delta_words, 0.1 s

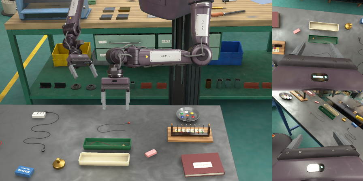R -288 824 1431, 42 50 -76, -71 -34 -61, 110. L -119 789 1101, -4 86 -51, -100 0 7, 85. Camera 959, -2 54 84, 100 4 0

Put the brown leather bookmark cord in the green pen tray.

done
